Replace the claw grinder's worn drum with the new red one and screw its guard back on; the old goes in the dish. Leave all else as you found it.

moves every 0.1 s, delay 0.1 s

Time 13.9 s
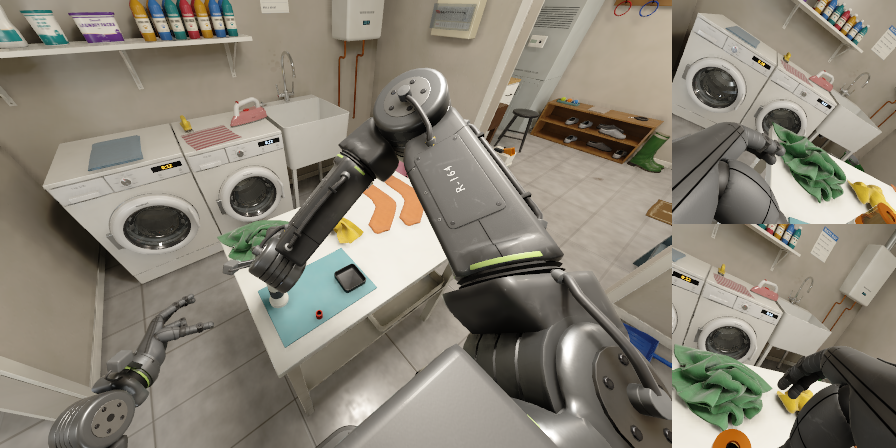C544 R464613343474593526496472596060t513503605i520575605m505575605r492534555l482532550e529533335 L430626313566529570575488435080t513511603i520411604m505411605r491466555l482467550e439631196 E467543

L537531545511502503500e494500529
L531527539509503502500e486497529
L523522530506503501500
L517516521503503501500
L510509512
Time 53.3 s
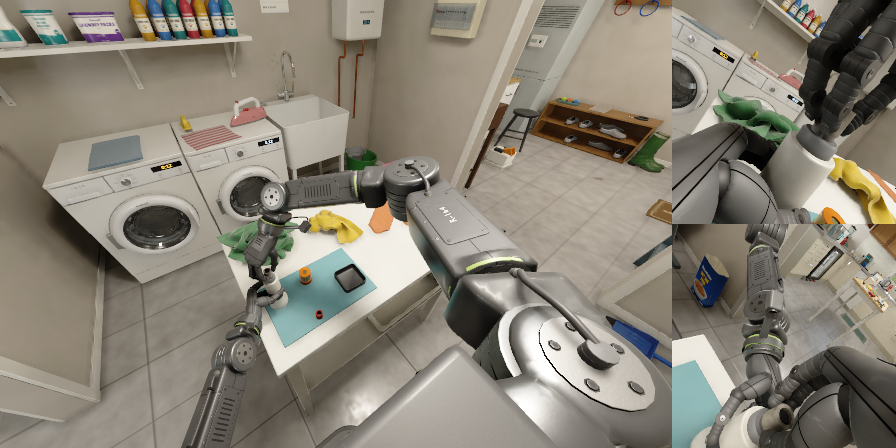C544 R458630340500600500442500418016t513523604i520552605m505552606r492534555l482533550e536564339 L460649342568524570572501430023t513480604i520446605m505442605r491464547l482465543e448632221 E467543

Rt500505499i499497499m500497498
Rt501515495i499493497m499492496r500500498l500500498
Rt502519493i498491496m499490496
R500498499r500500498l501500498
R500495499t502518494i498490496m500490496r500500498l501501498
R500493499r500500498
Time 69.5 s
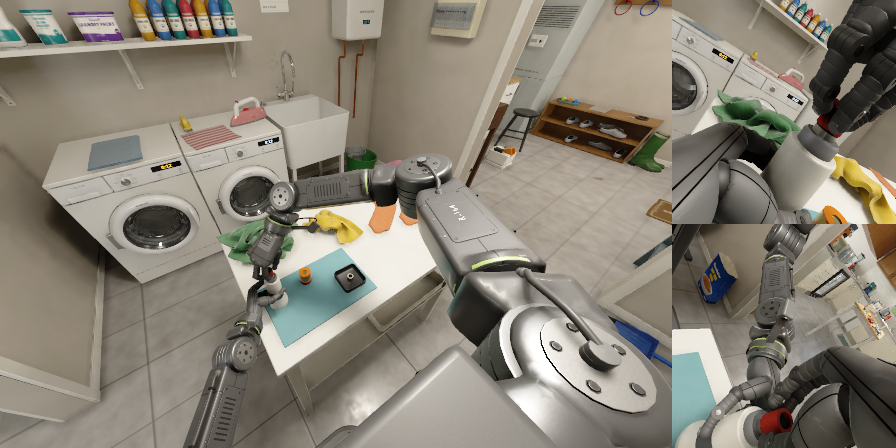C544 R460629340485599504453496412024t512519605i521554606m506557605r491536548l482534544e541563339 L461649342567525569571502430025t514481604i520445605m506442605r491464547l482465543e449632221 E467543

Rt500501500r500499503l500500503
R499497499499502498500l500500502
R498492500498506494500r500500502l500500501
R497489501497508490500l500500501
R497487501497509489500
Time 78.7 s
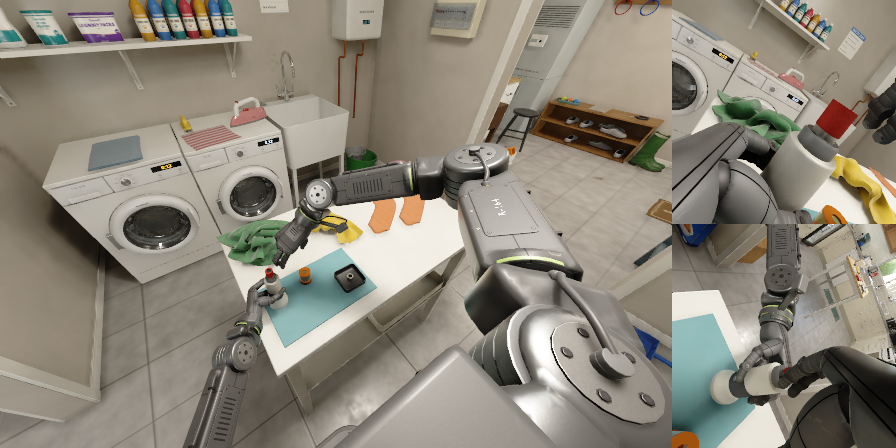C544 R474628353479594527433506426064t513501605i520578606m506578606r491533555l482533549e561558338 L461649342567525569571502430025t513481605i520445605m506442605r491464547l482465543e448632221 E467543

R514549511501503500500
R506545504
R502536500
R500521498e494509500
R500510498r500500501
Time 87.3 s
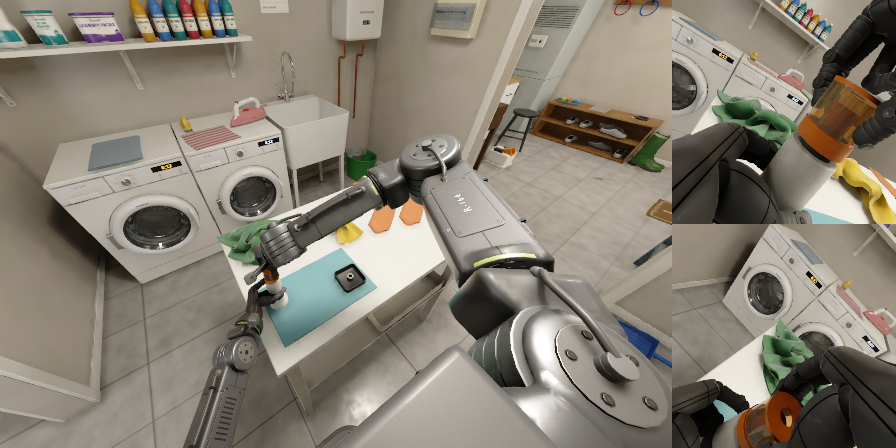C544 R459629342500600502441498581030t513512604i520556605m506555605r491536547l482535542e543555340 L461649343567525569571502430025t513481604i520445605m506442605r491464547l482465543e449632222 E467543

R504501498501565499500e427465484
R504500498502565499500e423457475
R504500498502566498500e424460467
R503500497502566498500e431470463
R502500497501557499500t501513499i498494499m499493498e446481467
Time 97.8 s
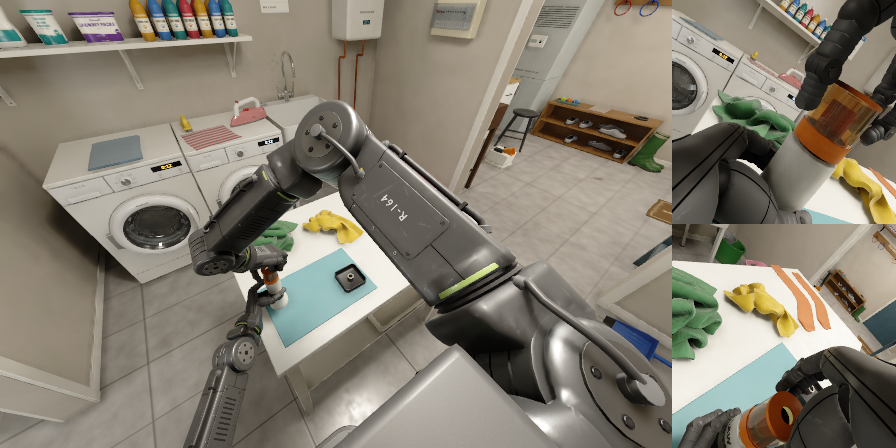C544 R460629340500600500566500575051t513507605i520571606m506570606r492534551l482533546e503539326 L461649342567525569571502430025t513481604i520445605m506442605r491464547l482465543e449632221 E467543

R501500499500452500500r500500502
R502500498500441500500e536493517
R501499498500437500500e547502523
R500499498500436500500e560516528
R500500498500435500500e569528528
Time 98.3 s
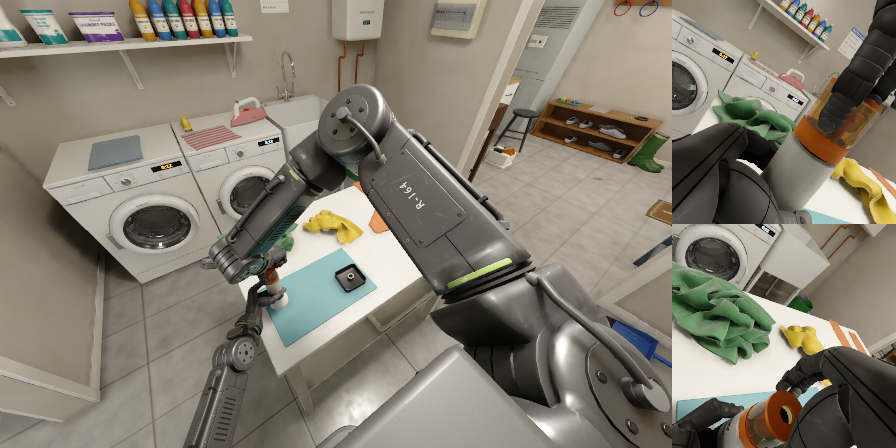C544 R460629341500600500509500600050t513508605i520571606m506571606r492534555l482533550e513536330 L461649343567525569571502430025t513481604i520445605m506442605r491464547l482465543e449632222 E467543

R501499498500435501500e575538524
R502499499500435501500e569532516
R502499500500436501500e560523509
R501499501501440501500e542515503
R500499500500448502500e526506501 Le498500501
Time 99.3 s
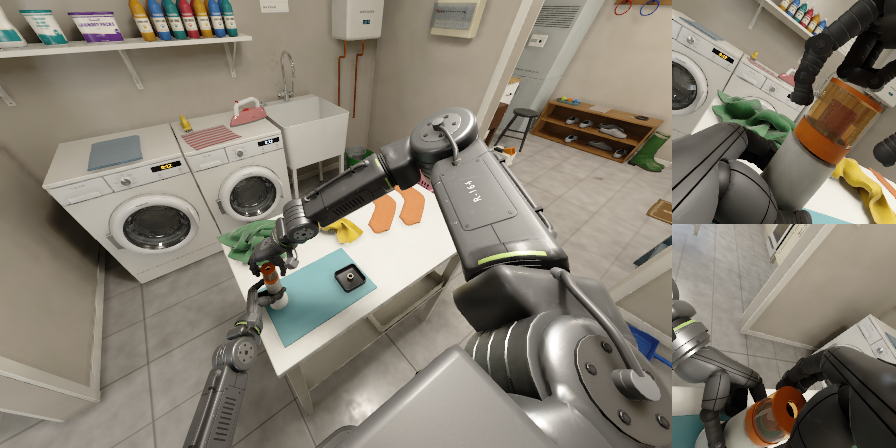C544 R460629340501600500400501504050t513508605i520571606m506571606r492534555l482533550e546546339 L461649342567525569571502430025t513481604i520445605m506442605r491464547l482465543e449632221 E467543

R500499499499458501500
R500499498499450501500
R500499497499442501500e475532499
R499499497499437501500
R499498497499445502500
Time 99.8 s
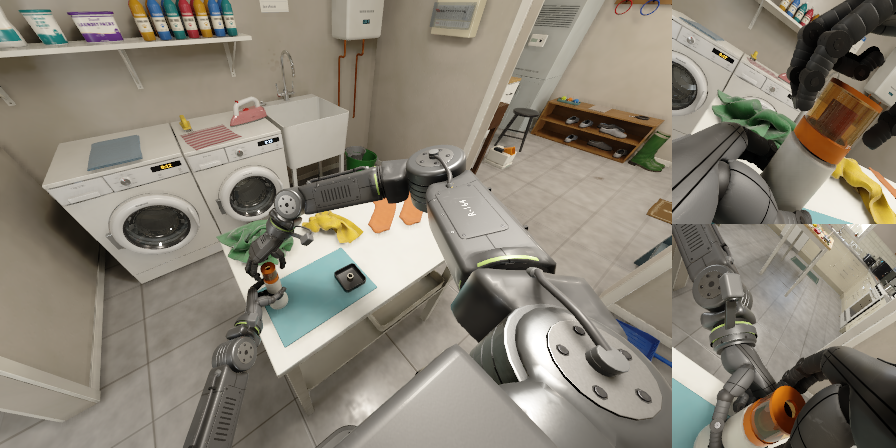C544 R459629341501600500413502451050t513508605i520571606m506571606r492534555l482533550e544561339 L461649342567525569571502430025t513481604i520445605m506442605r491464547l482465543e448632221 E467543

R499499497499464501500
hold
hold
hold
hold
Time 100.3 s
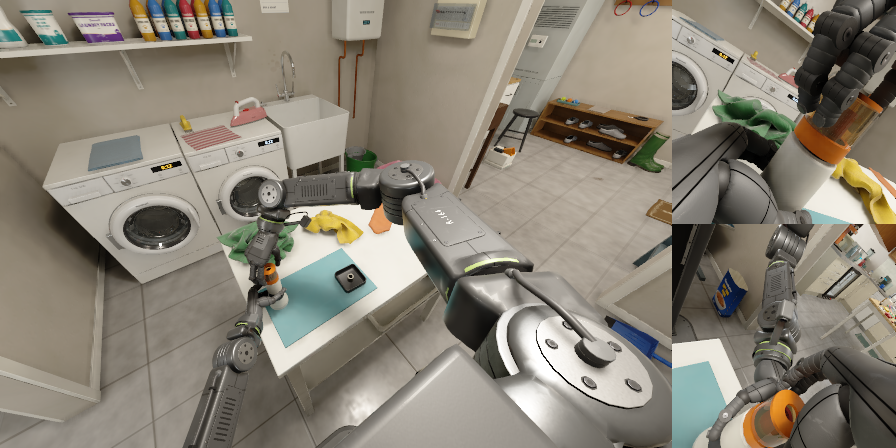C544 R459629340500600499455499411050t513508605i520571606m506571606r492534555l482533550e534566338 L461650342567525569571502430025t513481604i520445605m506442605r491464547l482465543e449632221 E467543

hold
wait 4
R499500499t500505500i500497500m499495500
hold
Ri500497500m500494500
R500499498t500504500i500496500m500494500
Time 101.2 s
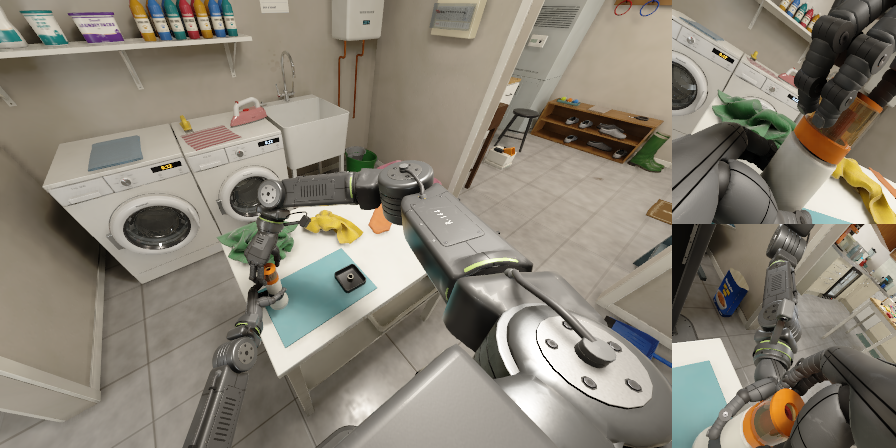C544 R459630340500600500455500411044t513511605i520569606m505567606r492534555l482533550e534566338 L461650342567525569571502430025t513481604i520445605m506442605r491464547l482465543e448632221 E467543

Rt500504500i500495500m500494500
Rt500504500i500494500m500494500
Rt500504500i500494500m500499500 Li499505498
Rt500499500i500493500m500499499
Rt500499500i500493500
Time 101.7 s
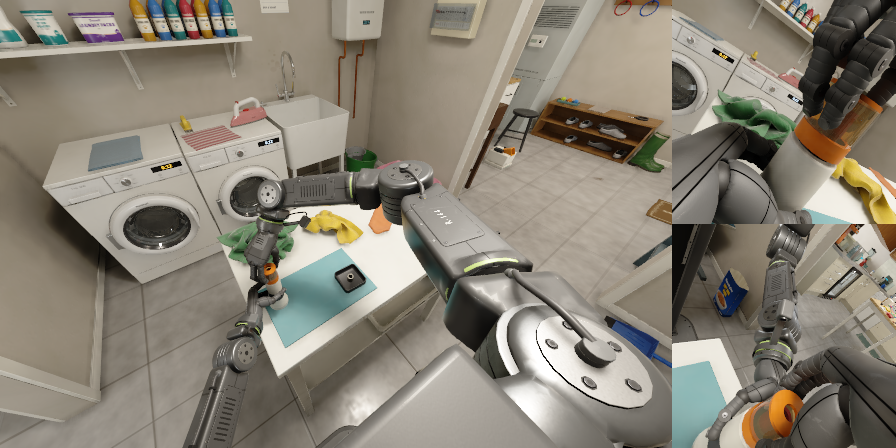C544 R459630340500600500455500411034t513516605i520563606m505562606r492534555l482533550e534566338 L461650342567525569571502430025t513481604i520445605m506442605r491464547l482465543e448632221 E467543

Rt500506499i500497499m500495498
Rt501512498i499494498m500492498r500500498l500500498
Rt501517496i499492497m500491497
R500499499501509500500t501513497i499493498m500492498r500500497l501500498
R500500499501529500500l501501498e523492503
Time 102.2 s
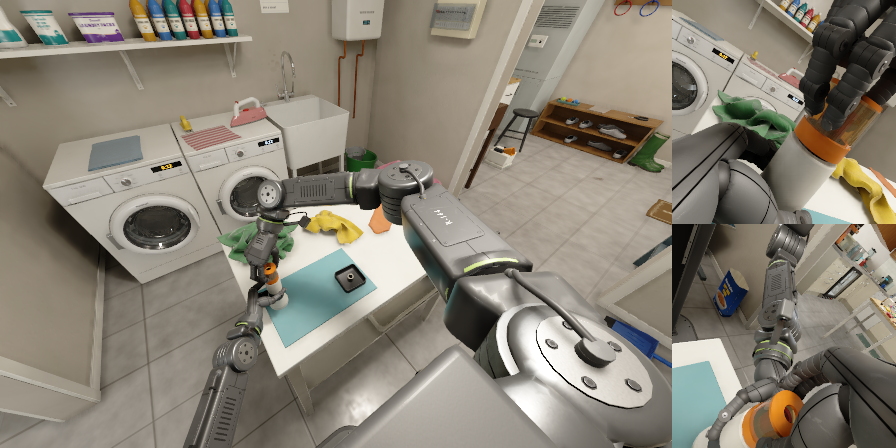C544 R459630340500600500454500411031t513517604i520560605m505561605r492534553l482533548e534566338 L461650342567525569571502430025t514481604i520445605m506442605r491464546l482465543e449632221 E467543

R501500500501548500500r500500498
R501499500500559500500t501514497i499492498m500491497r500500498l500500498e538478503
R501499499500559501500r500500498l500500498
R500499499499552502500r500500498
R500499498499545502500r500500498l500500498e503458498
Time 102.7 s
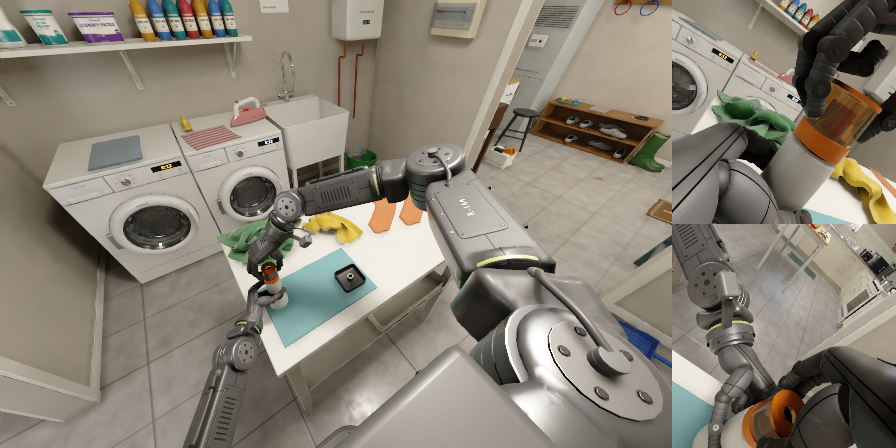C544 R459629341502600501411502453030t512517604i520560605m506560605r492534551l482533545e545559340 L461649343567525569571502430025t514481604i520445605m506442605r491464547l482465543e448632222 E467543

R501499498499540501500e492458497
R501500497500538500500e495477498
R501500497500538500500t502514497m499491498r499501499l500501499e508507501
R500499498500540501500 Le498498500
R500499501501547501500
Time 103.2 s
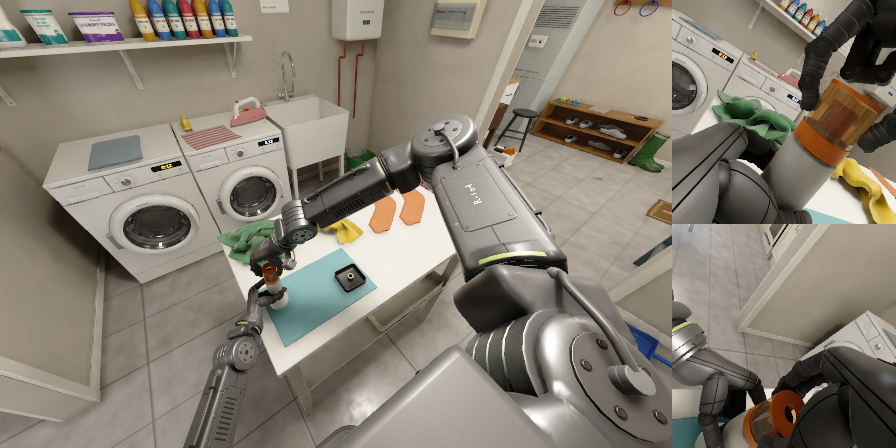C544 R459629340502600500401502512030t512517604i521560605m506561605r492534548l482534543e547548339 L461649343567525569571502430025t513481604i520445605m506442605r491464547l482465543e449632222 E467543

R500500501501555501500e492526502
R499499500501562501500r500501499l500501500e478518501
R499499500501565501500e463509500
R499499499501566501500e446494496
R500499499501566500500e435477491
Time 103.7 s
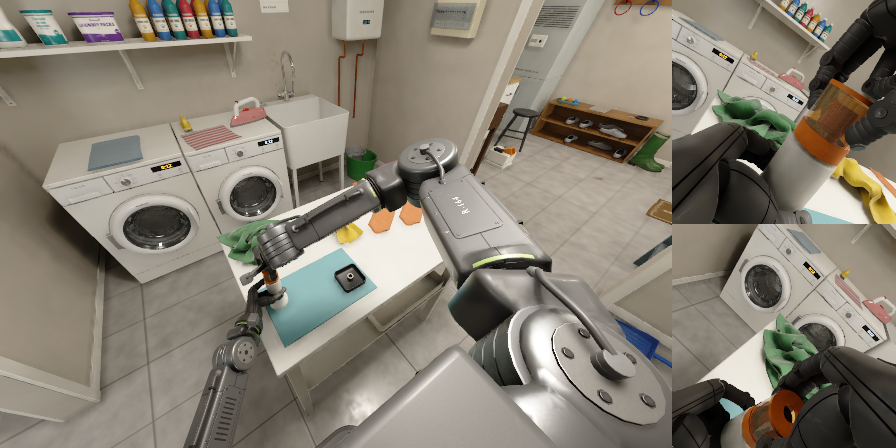C544 R459629340500600499445501584030t513517604i520560605m505560605r491535547l482535543e542557340 L461649342567525569571502430025t513481604i520446605m506442605r491464547l482465543e449632221 E467543

R501499498501565499500e427462483
R501499499501565498500e424458474
R501499499501566498500e428462468
R501499499501566499500e435472465
R500498498501551499500e453482471
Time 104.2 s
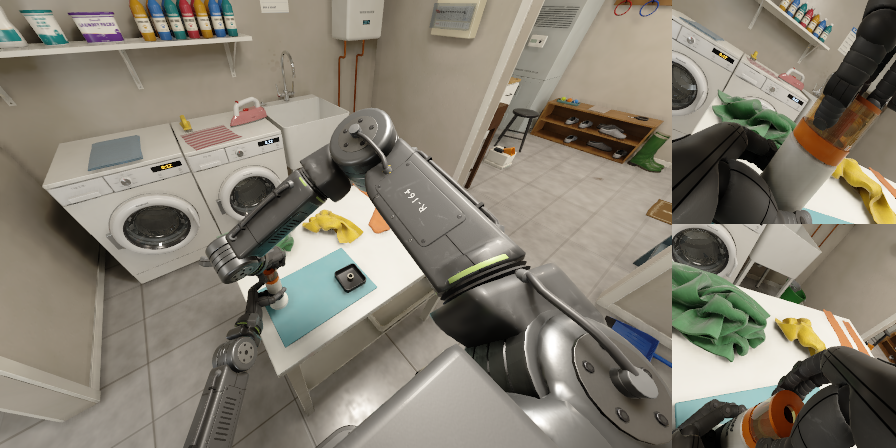C544 R459630341499600499536501593030t513516604i520559605m505559605r491535547l482535543e515544333 L461649343567525569571502430025t513481604i520445605m506442605r491464547l482465543e449632222 E467543

R500498498501530499500
hold
hold
hold
hold
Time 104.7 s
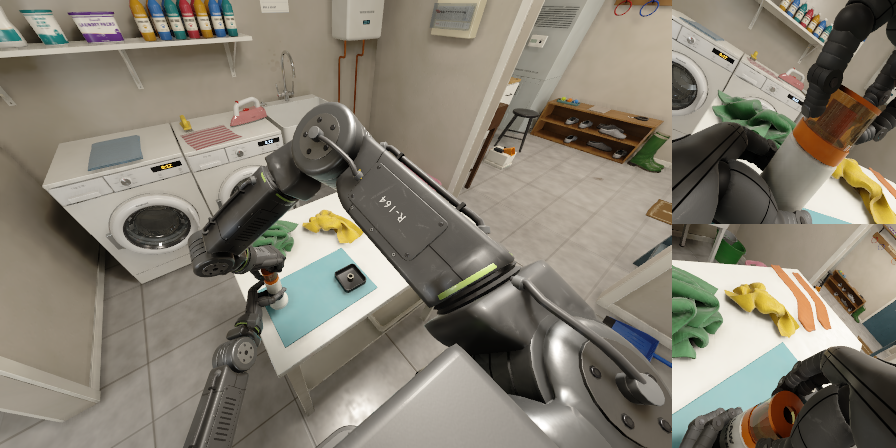C544 R459630340500600500566500575030t513516604i520559605m505559605r491535547l482535543e503540325 L461649342567525569571502430025t513481604i520445605m506442605r491464547l482465543e449632221 E467543

hold
hold
R501499499
Rt501516497i499494499m500492497r500501500
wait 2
R501499499t500510498i499496499m500495498 Lt499483496i499507498m499506498r500500501l500500501
Rt500502500i500499500m500499500 Lt501472490i498512496m499511496
Rt500499500i500501500m500501500 Lt502465485i498516494m499515493
Rt500499500i500502500m500502500
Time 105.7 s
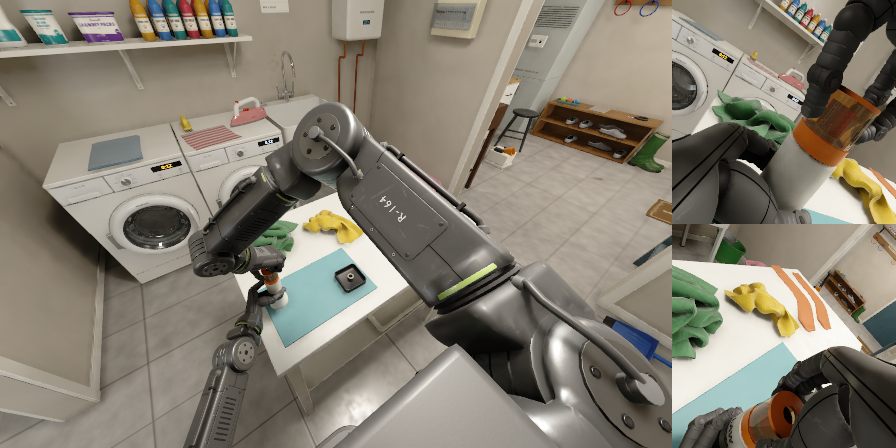C544 R459630340500600500566500575031t513515604i520559605m505560605r492536547l482535543e503540325 L461649342567525569571502430024t513480604i520446605m506442605r491464547l481465543e449632221 E467543

Rt500499500i500503500m500502500 Li498517494m499516493l501500500
Rt499499500i500503500m500503500
Rt499495500i500507500m500508500r500500501l500500501 Lt501467486
Rt499493499i500508500m500509500r500497503l500498504
Rt499494499r500499503l500499503
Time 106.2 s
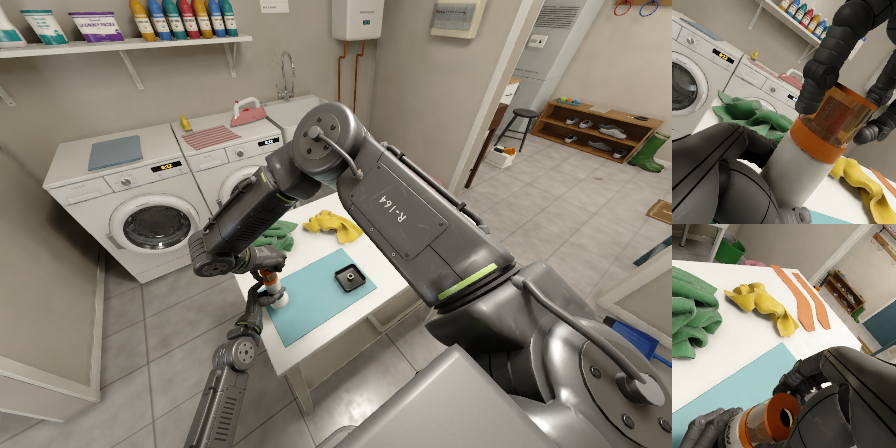C544 R459630340500600500566500575041t514510605i520564605m505564605r492536547l482535543e503540325 L461649343567526569572502430022t514479604i522447605m507443605r491463547l482465543e449632222 E467543

Rt499499500r500499506l501498504
R501499499500494500500l501499503
R501499500500475500500
R501499500500456500500t500501500r500500502
R501499499499443500500t500501500l500500501e535493517
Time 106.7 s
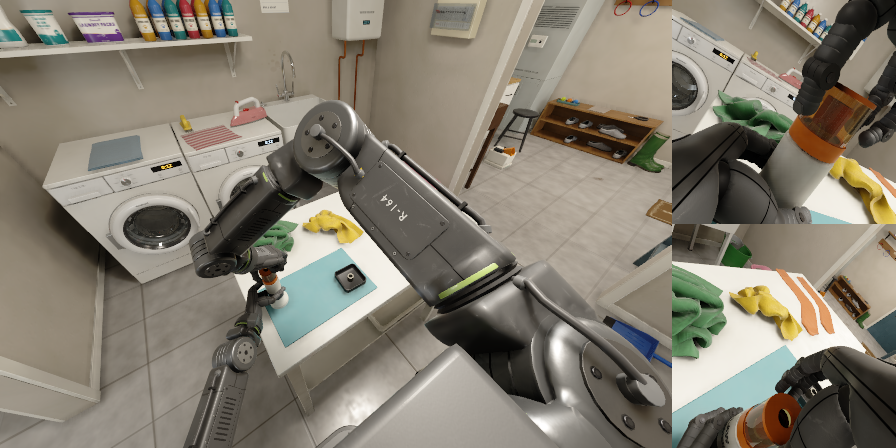C544 R460630340500600500559500581051t512507604i520570605m505571605r492534554l482533549e504539326 L461649343567525569572502430022t514479604i522447604m507443605r491463547l482465543e449632222 E467543

R501499498499437500500l500500501e545500522
R500499498500436501500e559514528
R500500498500435501500e567526528
R500500498500435501500e574535525
R501499499500436501500e570531517
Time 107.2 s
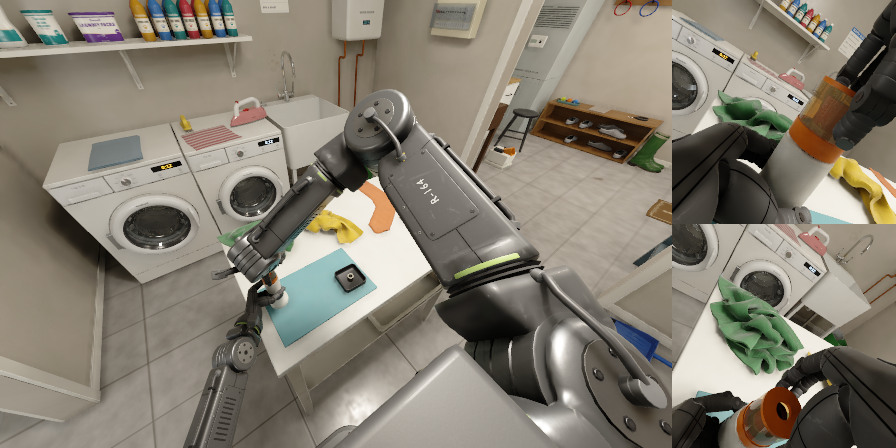C544 R459630340501600499475501597050t512508604i520570605m505571605r492534555l482533550e523540335 L461649343567525569571502430022t514479604i522447604m507443605r491463547l482465543e449632222 E467543

R502499500501436501500e562524510
R502498501501438501500e546515504
R501499501500446502500e529508501
R500499500500455502500
R499499500499461502500e496485498
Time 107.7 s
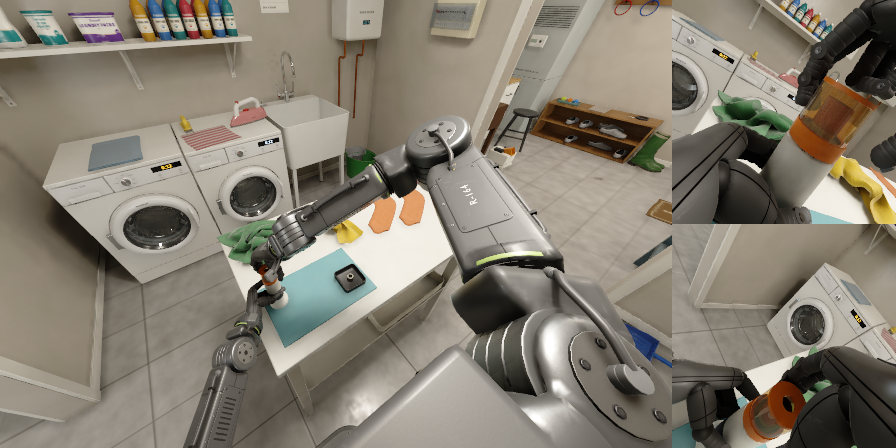C544 R460630340502600500408502540050t512508604i520570605m505571605r492534555l482533550e545548339 L461649342567526569571502430022t514479604i522447604m507443605r491463547l482465543e449632221 E467543

R498498501500464501500e497496500
R498498502501465501500
R499498500501465501500
R500499499500463501500
R500499498499454501500
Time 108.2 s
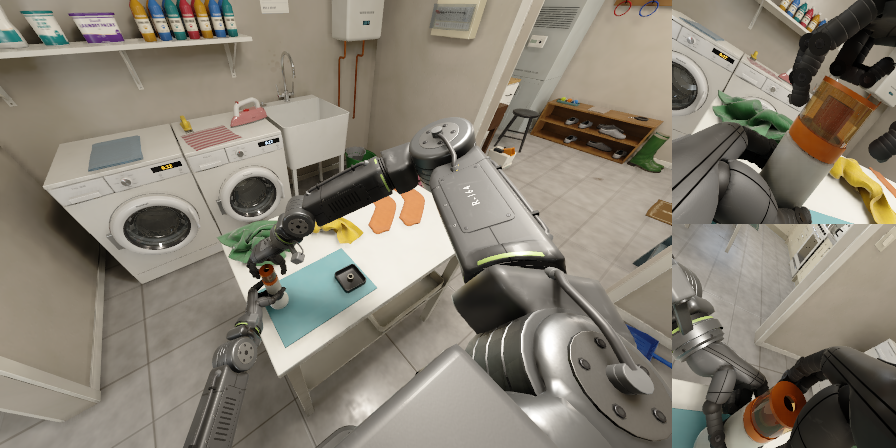C544 R459630341501600501401501487050t512508604i520570605m505571605r492534555l482533550e547551340 L461650343567526569571502430022t514479604i522447604m507443605r491463547l482465543e449632222 E467543

R500499498499445501500
R500499498499438501500e467530498
R499498498499439501500
R499498497499456501500
R499498497499476501500
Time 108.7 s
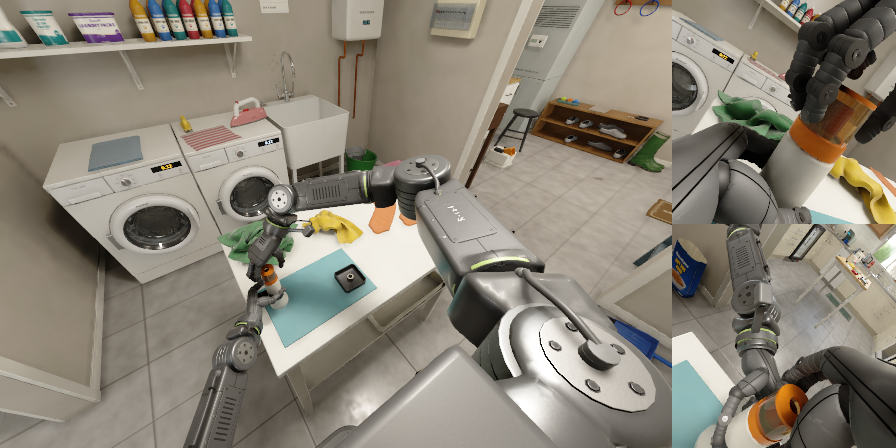C544 R460630341501600501431501428050t512508604i520570605m505571605r492534555l482533550e539565339 L461650342567526569571502430022t514479604i522447605m507443605r491463547l482465543e449632221 E467543

R500499498500491500500
hold
hold
hold
hold
hold
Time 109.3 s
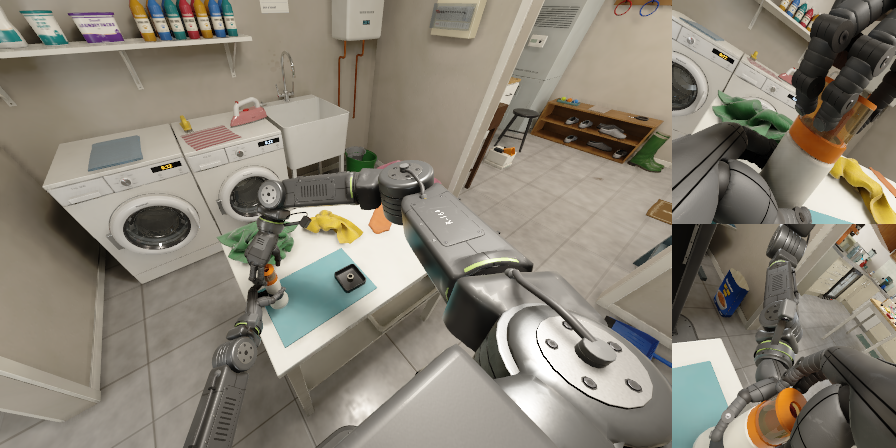C544 R459630340500600500455500411050t512508604i520570605m505571605r492534555l482533550e534566339 L461650342567526569571502430022t514479604i522447605m507443605r491463547l482465543e449632221 E467543

R500500499
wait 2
R497499498t500505500i499495500m500495500
R496498497
R496498497t500505500i500495500m500495500
Rt500504500i500495500m500495500
Rt500504500i500495500m500495500
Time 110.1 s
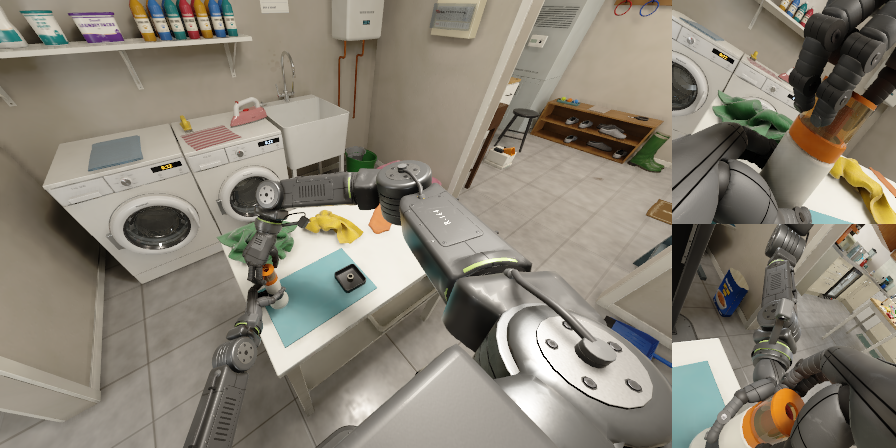C544 R458630340500600500455500411041t513512604i520566605m505566605r492534555l482533550e533566338 L461650342567526569571502430022t514479604i522447605m507443605r491463547l482465543e449632221 E467543

Rt500504500i500495500m500495500
R500500499t500504500i500498500m500495500
R500500499500503500500t500504500i500501500m500497500
R500500499500521500500t501512498i499494499m500495498r500500499e515494503
R500500499501542500500t502525493i499487497m500489496r500500497l500500498
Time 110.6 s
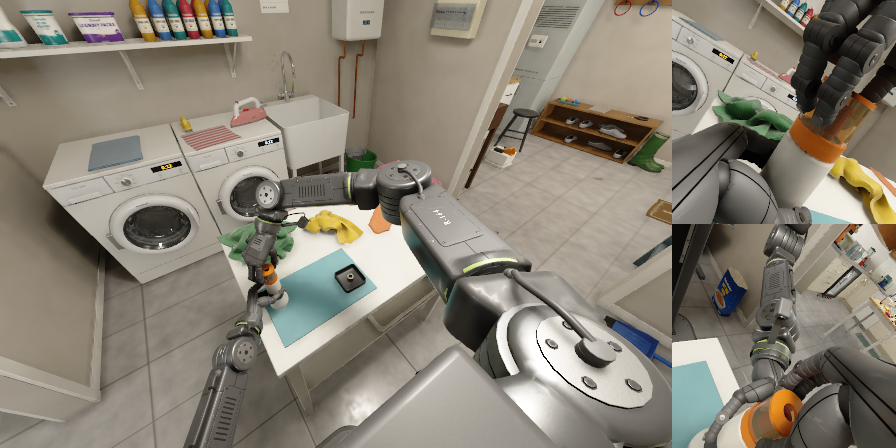C544 R458630340500600500453500412033t512516605i520562605m505561606r492534555l482533550e533566338 L461650342567526569571502430022t514479604i522447605m507443605r491463547l482465543e449632221 E467543

R501500499501557500500t504534487i498481495m500483493l501500498
R501499499500562501500e534471503
R500499498499556501500t504534487i497480494m499481493r500500498l501501498 Lt502467486i496516494
R499499498499548502500r500500498
R500499498500541501500t504534486i497481494m499482493r500500498l500500498e494459497
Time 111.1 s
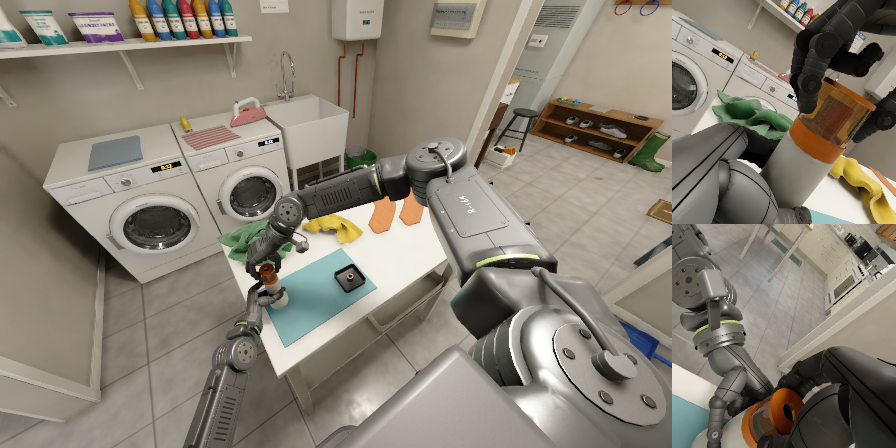C544 R458630340501600501405501470029t512518605i520560605m505559605r492534552l483534547e545557340 L461650343567526569571502430022t514479604i521446605m507443605r491463547l482465543e449632222 E467543

R501500497499538501500e496477498
R501500496499540501500r500500498l500500498e505504500
R500500498499543501500
R499499500500550501500
R499499501501557501500t506534486r500501498l500501499
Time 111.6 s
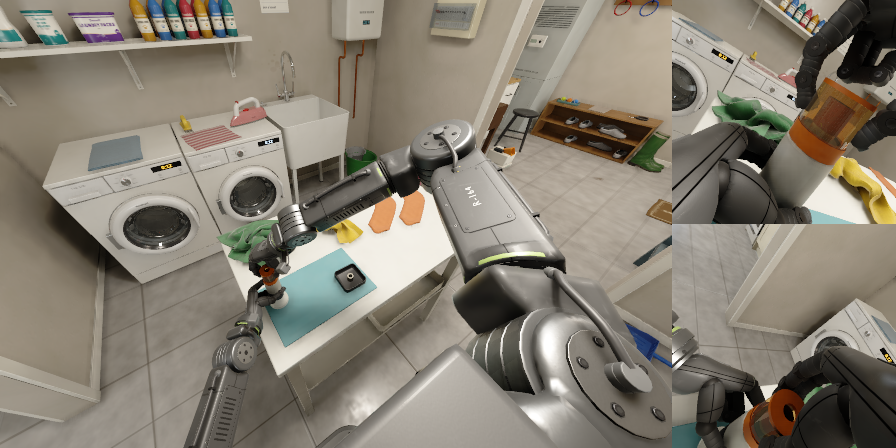C544 R458629339501600499404501528029t511518604i520559605m505560605r492534549l482534544e546550340 L461649342567526569571502430022t514479604i521447605m507443605r491463547l482465543e449632222 E467543

R499499501501563501500e475522500
R499499500501566501500e459508500
R499500499501567500500e443490495
R499500498501567499500e431474489
R500499499501563499500r499501499l500501499e430467483
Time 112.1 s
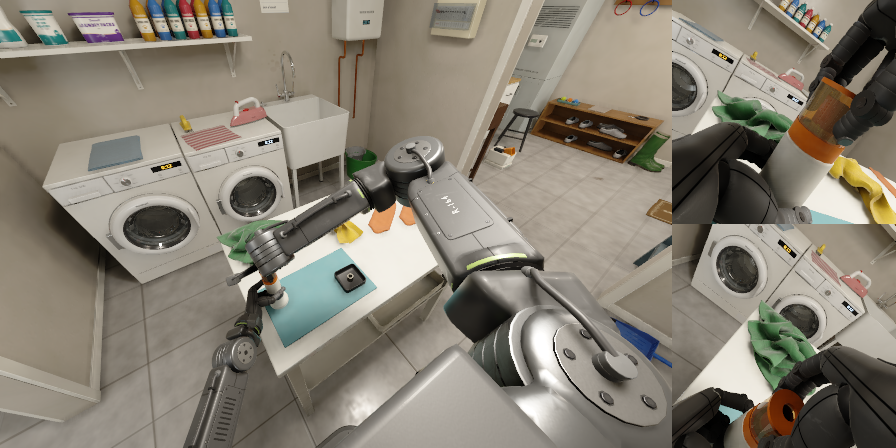C544 R458630340499600499463501593029t511518604i520559605m505560605r492535548l482535544e536556339 L461649342567526569571502430021t515479604i521447605m507443605r491463547l482465543e449632221 E467543

R501499499501555499500t508535485e437467479
R501499499501545499500t511535486e450473479
R501499499500535499500e461481481
R501498499500525499500t515535486
Re485495492
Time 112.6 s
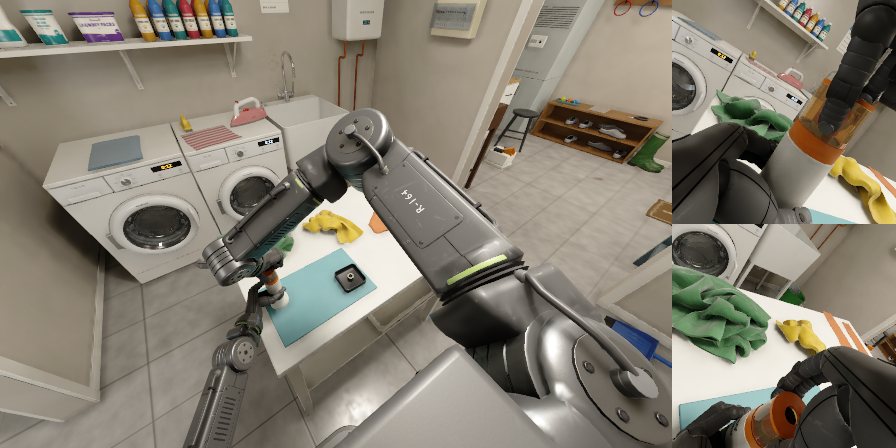C544 R458630340499600500530500595028t504519604i521558605m506560605r491536547l482536543e513544332 L461649342568526569571502429021t514480604i521447604m506444605r491463547l482465543e449632222 E467543

Rt519535485i497484495m498481493
hold
Rt520535485
hold
Rt520535484i496482494
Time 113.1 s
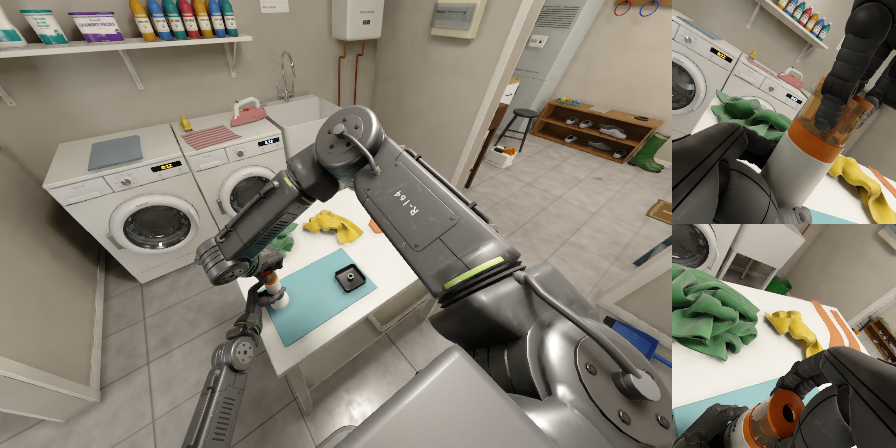C544 R458630340500600500537500593027t505519604i521558605m505560605r491536547l482536543e510542330 L461649342568526569571502429021t515479604i521447604m506444605r491463547l482465543e448632221 E467543

R501499499
R502499499
hold
R502499499
hold
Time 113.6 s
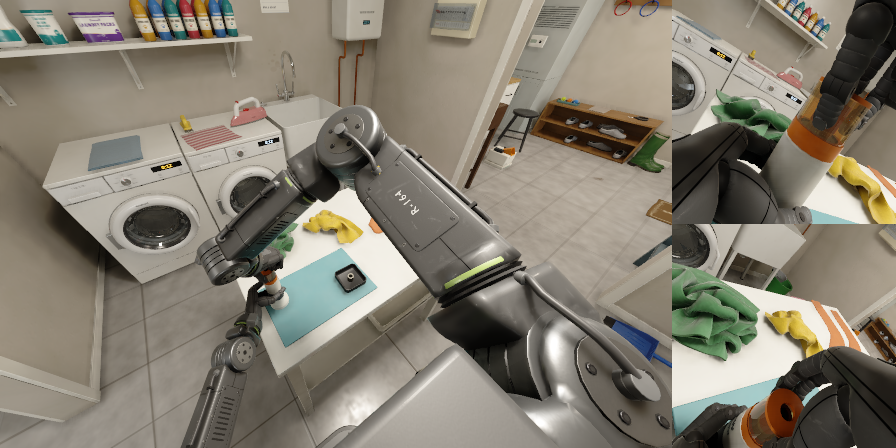C544 R458630340500600500537500593028t508518604i522559605m505559605r491536547l482536543e510542330 L461649342568526568570502429021t515479604i521447604m506444605r491463547l482465543e448632222 E467543

Rt518536483i496480493m499484493
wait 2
R501499499500495500500t510519495i497490497m500492497 L500500499t499482495i498508498m499508497
R501499499500487500500t499500500i499500500m501500500 L500499498t499500500i500501500m500501500r500500501
R501499499500482500500t500499500i499501500m500501500 L499499498t500501500i500499500m500499500
R500497499500480500500t500499500i500502500m500502500 L499499498t500501500i500499500m500498500
R500486499500481500500t500499500i500502500m500502500 L498499497t500501499i500499499m500498499
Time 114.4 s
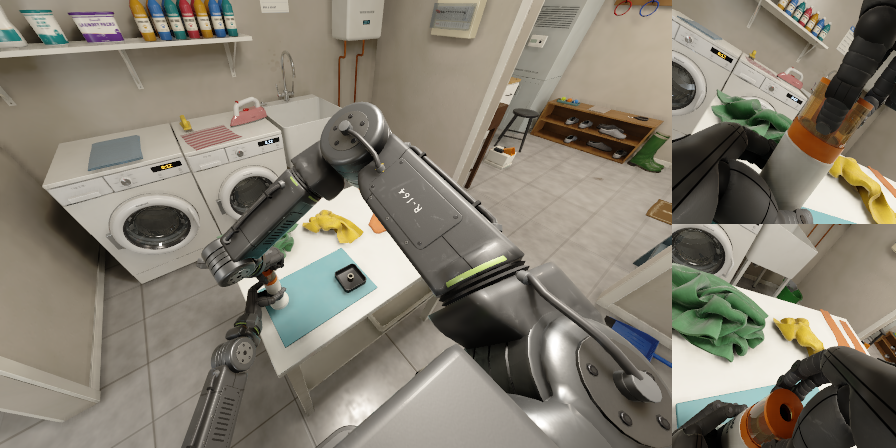C544 R459630340500600500525500597031t508516604i522560605m505559605r491536547l482536543e512541331 L461649342568526569571502429025t515482604i521445605m507443606r491463548l482465543e448632221 E467543

R501474499500483500500t500499499i500503500m500503500e517477501 L498498496t500502499i500498499m500498499
R509465500502483501500t502493499i499507500m500508500r500500502l500498502 L497498495t499507500i500490500m500492499r500502502l500501501
R519463501505482503500t503489500i499512500m500513500r500499503l500499502 L495497493t498513500i499483500m499487500r500501502l501502503
R536466504510481505500t503486501i499516500m500517501r500498506l500499503 L490495488t498520500i499481501m499484501r500503504l500501504
R550470506514481507500t502488501i499513500m500514501e564476504 L484492482501500499500t498522498i499484500m499483500r500501503l500501503
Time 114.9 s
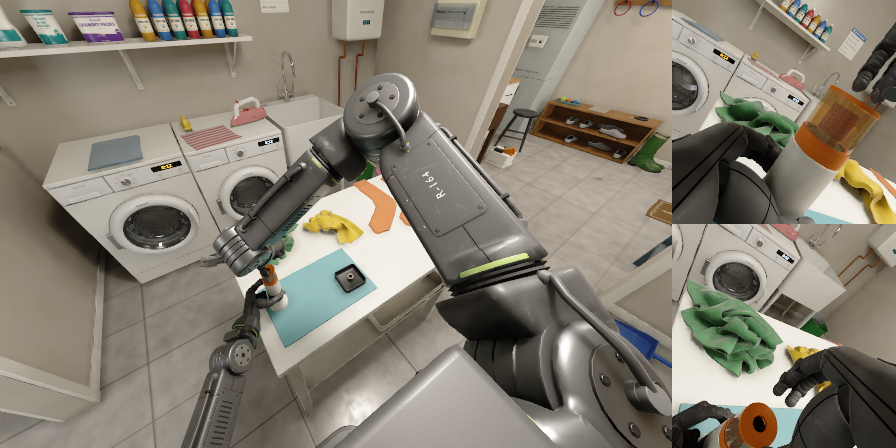C544 R460622340499600501501499600041t509512604i521566605m505565605r491536548l481534544e521532332 L460649341567525569571502430037t514487604i521438605m507437605r492464549l482466544e448632220 E467543

R559473507517480508500i499507500m500507500r500500503l501498503e574482501 L479491476501500498500t499514500i500488501m499486500
R560475505517481507500t501497500r500500503l501498503e583495500 L476489473502500497500t500505500r500500502l500500501
R551479503515484506500l501499503e581508499 L475486471t501498501i500496500l500500501
R539484502512488504500e568515497 L476482470501500497500r500500502l500500501
R523491501508493502500 L475475467l500500501
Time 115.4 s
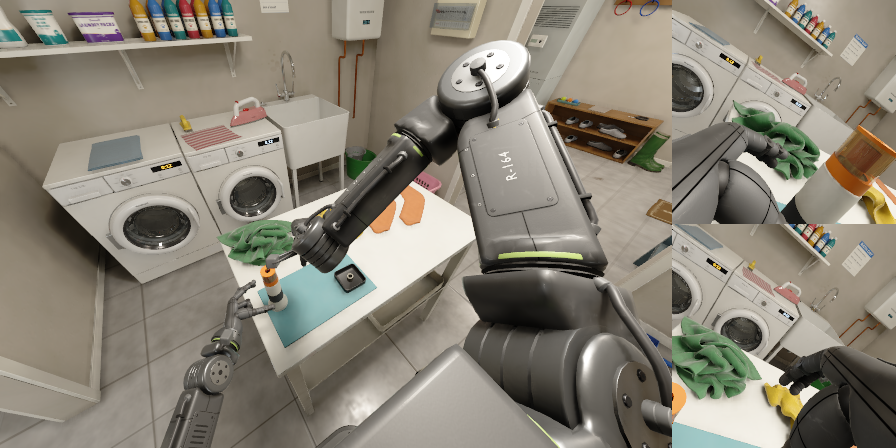C544 R482608344485596522472474593070t512498605i520581606m505580605r491534555l482532548e552526333 L451645332568523570572501430080t512508604i520416606m505415605r492466554l482467548e441632210 E467543

Rl500500501 L475469463r500500501l501500501
L475464461r500501501l501500501e481493463
L476463461e481491464
R500499499500500500500 L481468467l500500501
L487475475
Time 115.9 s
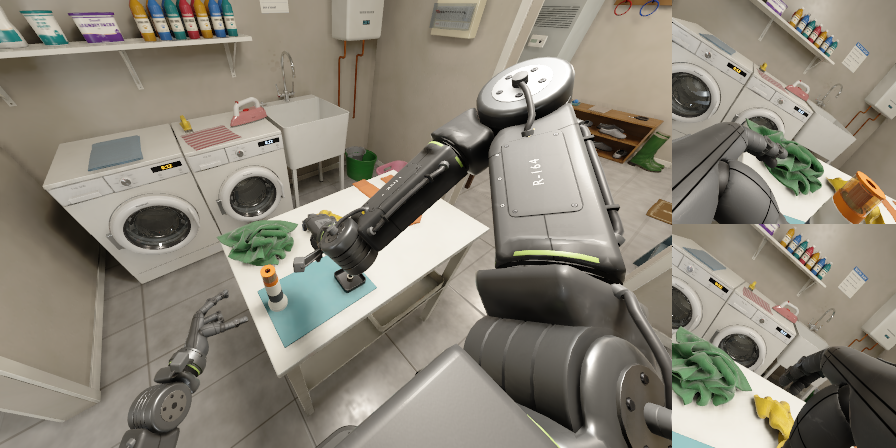C544 R488606345481594528467467589070t512498605i520581606m505580605r491534555l482532550e563529332 L440633317568522570572499430079t513507604i520415606m505415605r492466555l482467549e434630196 E467543

L493485485
hold
L499497497
R500500499
hold
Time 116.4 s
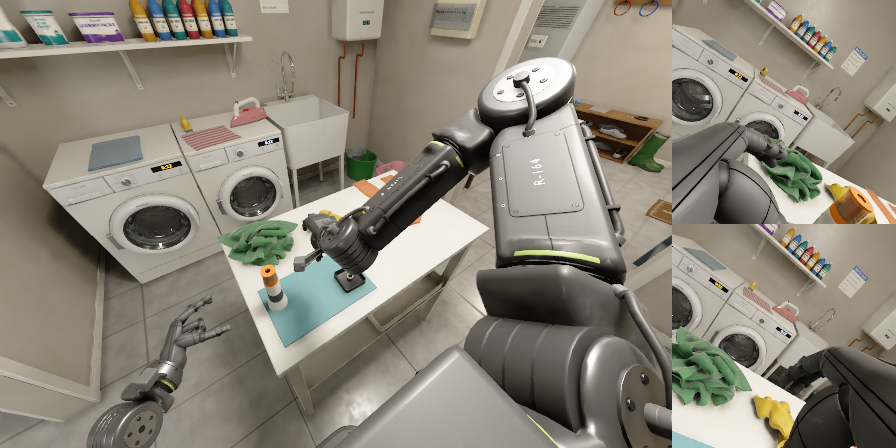C544 R488606345481594527467468589070t512498605i520581606m505580605r491534555l482532550e563529332 L437626311568521570572500430079t513507604i520415606m505415605r492466556l482467550e431628190 E467543

hold
hold
hold
R499499499
hold
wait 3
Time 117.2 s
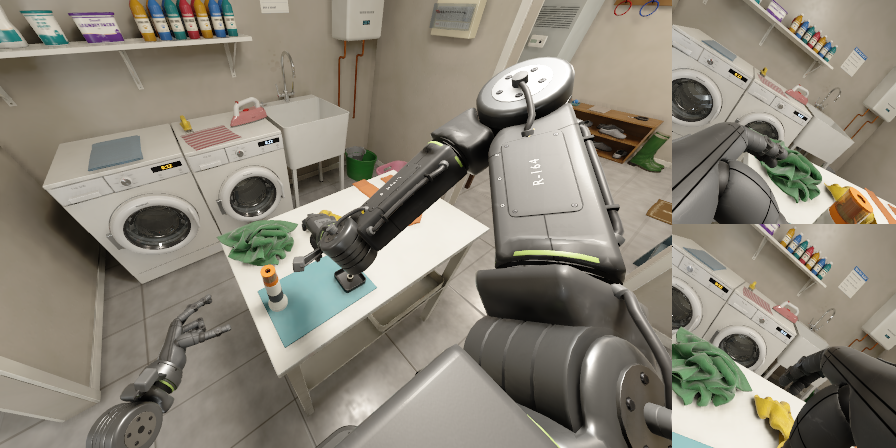C544 R488606345481594527467468589070t512498605i520581606m505580605r491534555l482532550e563529332 L437626311568521570572500430079t513507604i520415606m505415605r492466556l482467550e431628190 E467543

hold
hold
hold
hold
hold
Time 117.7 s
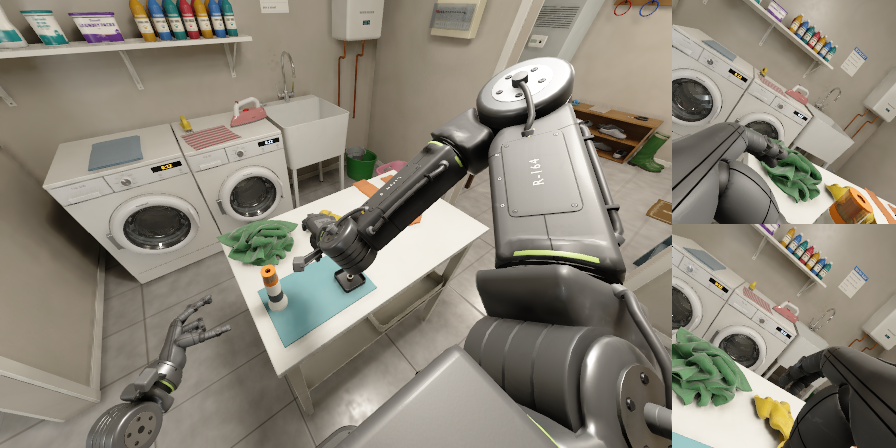C544 R488606345481594527467468589070t512498605i520581606m505580605r491534555l482532550e563529332 L437626311568521570572500430079t513507604i520415606m505415605r492466556l482467550e431628190 E467543

hold
hold
hold
hold
hold
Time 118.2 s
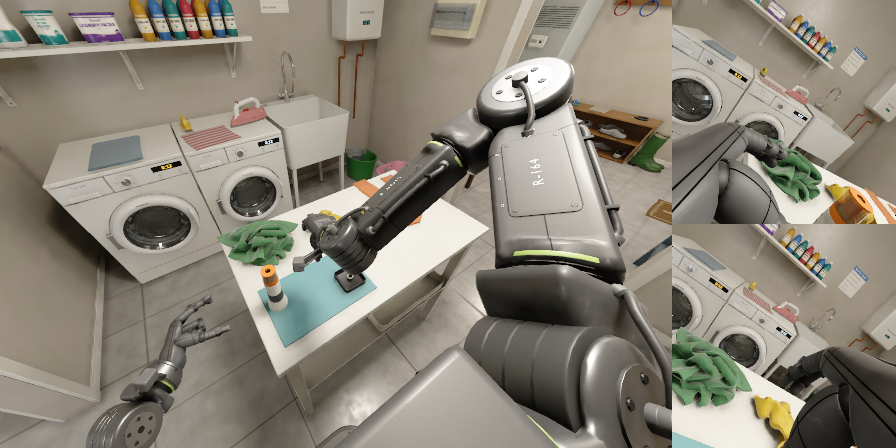C544 R488606345481594527467468589070t512498605i520581606m505580605r491534555l482532550e563529332 L437626311568521570572500430079t513507604i520415606m505415605r492466556l482467550e431628190 E467543

done
